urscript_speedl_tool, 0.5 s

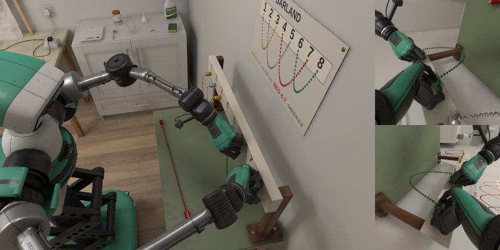R 180 622 322, 79 61 8, -19 11 98, 4, tips 20 33 106, 18 59 108, 6 45 63, -11 44 55, -22 42 51. L 153 622 477, 77 62 17, -12 -12 99, 4, tips 21 -33 106, 18 -59 107, 6 -45 62, -10 -43 56, -22 -42 51. Base. Camera 869, -2 73 68, 100 2 0

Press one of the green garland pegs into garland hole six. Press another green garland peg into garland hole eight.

speedl(in_tool([-0.006, 0.001, 0.007, 0.00, 0.00, 0.00]), a=5) # right
rq_move(255) # right
set_thumb([0.000, 0.000, 0.000]) # right
set_index([0.000, 0.000, 0.000]) # right
set_middle([0.000, 0.000, 0.000]) # right
set_ring([0.000, 0.000, 0.000]) # right
set_little([0.000, 0.000, 0.000]) # right
speedl(in_tool([-0.004, 0.001, 0.005, 0.00, 0.00, 0.00]), a=5) # left
rq_move(255) # left
set_thumb([0.000, 0.000, 0.000]) # left
set_index([0.000, 0.000, 0.000]) # left
set_middle([0.000, 0.000, 0.000]) # left
set_ring([0.000, 0.000, 0.000]) # left
set_little([0.000, 0.000, 0.000]) # left
set_base([0.000, 0.000, 0.000])
